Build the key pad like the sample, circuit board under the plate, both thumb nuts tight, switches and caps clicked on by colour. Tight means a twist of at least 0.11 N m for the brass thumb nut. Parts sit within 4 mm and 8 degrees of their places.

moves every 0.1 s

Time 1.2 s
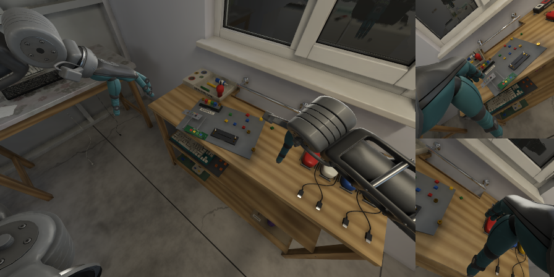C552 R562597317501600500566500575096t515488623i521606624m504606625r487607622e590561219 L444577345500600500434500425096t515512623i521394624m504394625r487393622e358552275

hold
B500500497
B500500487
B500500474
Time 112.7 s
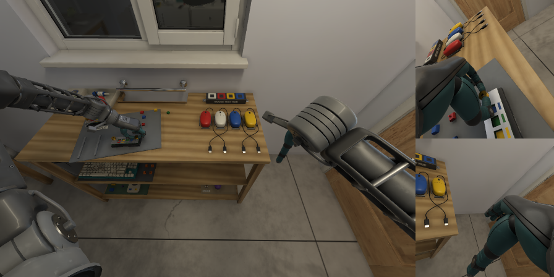C553 R565600313501600500565499576096t515488623i521606624m504606625r487607622e593563216 L418651362500600501400500497005t519468607i518441609m507455563r490457556e387539301

L499500500500561500500
L499500499500561500500e511531523
L498500499500561501500t498496497
L498500499500561501500e524518523
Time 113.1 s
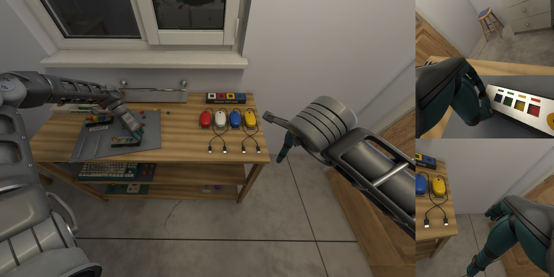C553 R565600313501600500565499576096t515488623i521606624m504606625r487607622e593563216 L418651361500600501431499572005t518468607i518441609m507455563r490457556e391550310

L498500500500552500500
L498500500499530500500
L499500500500510500500
hold
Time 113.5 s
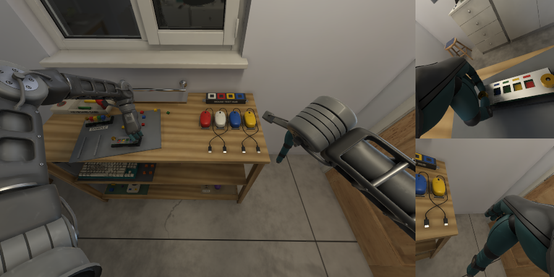C553 R565600313501600500565499576096t515488623i521606624m504606625r487607622e593563216 L418652361500600500463500593005t517468606i518440609m507455563r490457556e398553315

hold
L499500500500488500500t500497498i502507496
L499500501500474500500t500499499i501503498
L500500501500458500500t500501500i500499500
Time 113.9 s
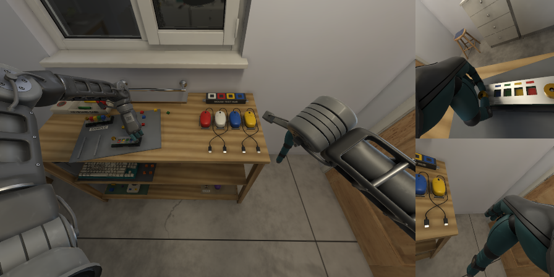C553 R565600313501600500565500576096t515488623i521606624m504606625r487607622e593563216 L418651361500600500444500583005t517468606i519440609m507455563r490457556e396553314

L500501501500448500500t500503501i499498500e478487480
L501500501500442500500t500505501i499496500
L501500502500440500500t500508501i499492499m500501504r500501504
L501500502500441499500t500503499m500501506r500502506
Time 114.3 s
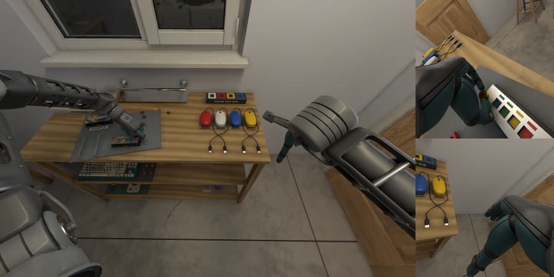C552 R560597316501600500565500576096t515488623i521606624m504606625r487607622e589561218 L414649365500600500402499519015t516475607i517433608m507456565r490458558e384543309

L499500501500441499500t501500499i500497499m500500506r500502507
L499500500500442500500m499500506r500501505
L499500501500442500500i500501500m499501505r500500504
L500500501500442500500m500501504r500500502
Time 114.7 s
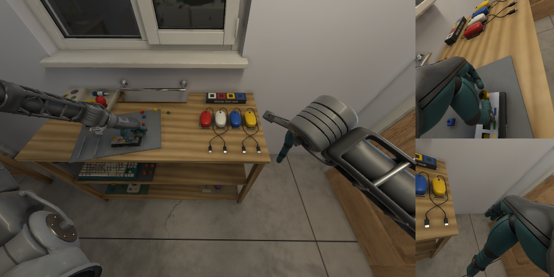C552 R560597316501600500565500576096t515488623i521606624m504606625r487607622e589561218 L413649365500600500418500443014t517473606i517432608m506457573r490459565e380533300

L499500501500442500500m500500502
L499500500500442500500
L499501499500442501500e468526478
L500500499499442501500
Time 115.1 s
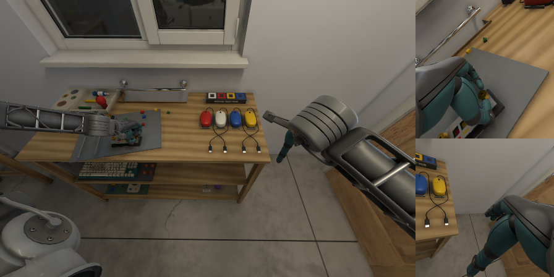C552 R560597316501600500565500576096t515488623i521606624m504606625r487607622e589561218 L413649365500600500485500401014t517473606i517432608m506457574r490460566e370537290

L500499501500442501500
L500499502501442501500
L500500501501442501500
L500500501500442501500
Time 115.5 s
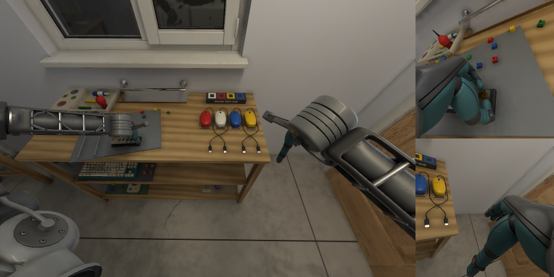C552 R560597316501600500565500576096t515488623i521606624m504606625r487607622e589561218 L413649364501600500561500420014t517473606i517432608m506457574r490460566e367550294

L500499502500442501500
L500499502500442501500
L501500501500445501500
L501501501499464501500
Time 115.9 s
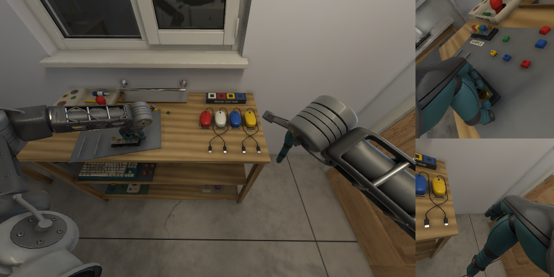C552 R560597316501600500565499576096t515488623i521606624m504606625r487607622e589561218 L413649364501600501599500485014t517473606i517432608m506457574r490460566e372567305

L500500501500485501500
hold
hold
L500501501500500500500
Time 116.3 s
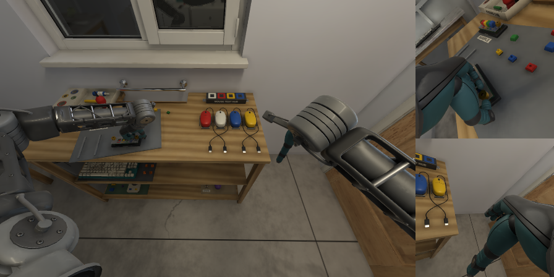C552 R560597316501600500565499576096t515488623i521606624m504606625r487607622e589561218 L413649364500600501599500490014t517473606i517432608m506457574r490460566e374570306

Lt500496500i501505500
L499500500
Lt500496500i500505500
L498499500i500505500
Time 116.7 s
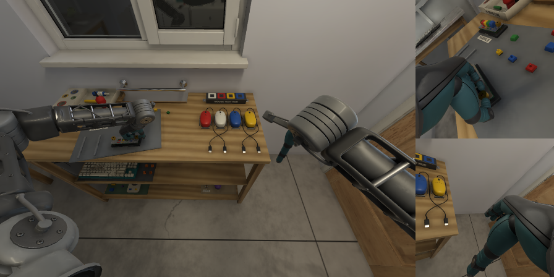C552 R560597316501600500565500576096t515488623i521606624m504606625r487607622e589561218 L413649364500600501600500490008t517469607i518437608m506457574r490460566e374570306

L499500500t500502500i501505500
Lt500503500i501505500
hold
Lt500497499i500502499
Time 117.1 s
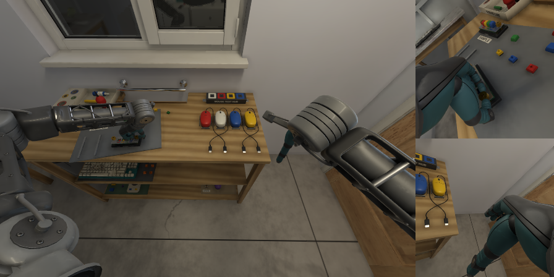C552 R560597316501600500565500576096t515488623i521606624m504606625r487607622e589561218 L412649364500600501600500490008t517472607i519442609m506457574r490460566e374570306

L500500501500513500500t500494498i500503497m500500497r500500498
L500500501500536500500t501493497i501505496r500500497
L499500501500554500500m500500497r500500497
L499500501500561499500t500495498i501508497m500500497r500500497
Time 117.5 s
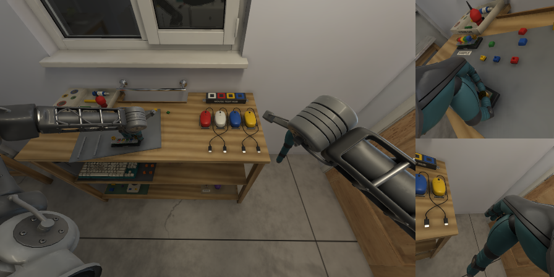C552 R560597316501600500565500576096t515488623i521606624m504606625r487607622e589561218 L412649365500600500582500443005t519468606i519441608m506456571r490459562e370561302

L499500502500562499500m500500497r500500497
L499500502500562499500m500500497
L499500502501561500500i501507496m500500497r500499497
L499501502501560500500
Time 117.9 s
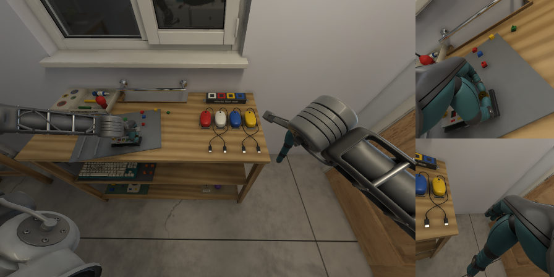C552 R560597316501600500565500576096t515488623i521606624m504606625r487607622e589561218 L413649365500600500512500401005t519469607i518441608m506456567r490459559e368543291

L499501502500556499500m500500497r500499497
L499500501500551499500
L499500502501546499500
L499500502501548500500t498495497i501507497m500499498r500499499
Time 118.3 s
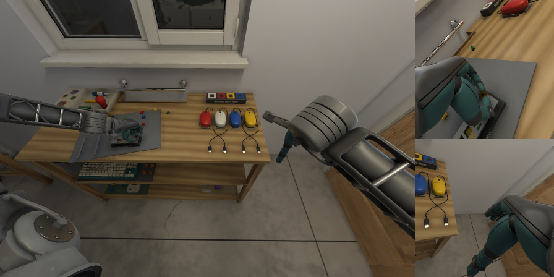C552 R560597316501600500565500576096t515488623i521606624m504606625r487607622e589561218 L413649365501600500445500416005t519468607i518441608m506456564r490458556e375533293

L500500502501554500500
L500500502500559500500
L500500501500561499500
L500500501500562500500
